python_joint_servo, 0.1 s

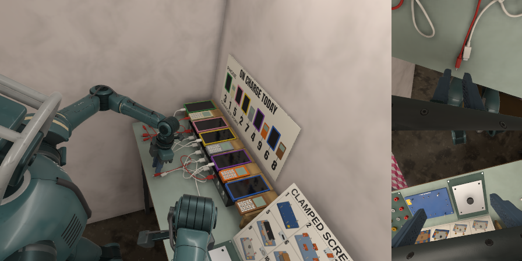R joints 125 53 -99 117 -63 97 -116, 362 -206 268, 0 0 -100, 0 100 0, 110. L joints 73 56 -79 106 92 -97 -121, 395 251 53, -24 -4 -97, 15 -99 0, 21. Torso joints 379. Base. Camera 257 -405 866, 30 68 -67, 94 -33 9
right.servo_j([2.187, 0.927, -1.733, 2.045, -1.093, 1.701, -2.023])
right.gripper.move(0.110)
left.servo_j([1.278, 0.969, -1.387, 1.845, 1.604, -1.686, -2.113])
left.gripper.move(0.021)
torso.move(0.379)
base.move(0.000, 0.000, 0.000)

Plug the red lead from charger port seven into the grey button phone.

left.servo_j([1.245, 0.975, -1.397, 1.850, 1.578, -1.649, -2.115])
left.gripper.move(0.017)
